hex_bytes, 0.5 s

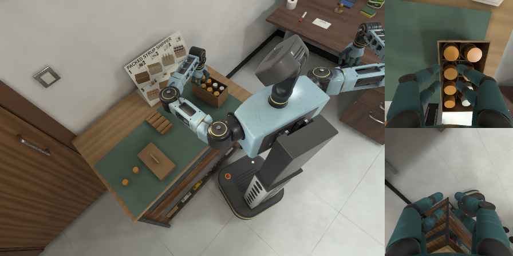R 739 980 868, 0 100 0, 16 0 -99, 20, tips 19 -18 131, 19 18 131, -19 18 131, -19 -18 131. L -66 995 832, 1 100 2, 64 -2 77, 28, tips 19 21 131, 19 -23 131, -19 -23 131, -19 21 131. Base. Camera 1148, -11 88 47, 99 12 0

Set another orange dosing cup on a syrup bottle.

7FC8017FD800800800D1A8008008008008008008008008008008008007B82A26A481E7F77FFC518008008008008307FA800836801800800800800800800
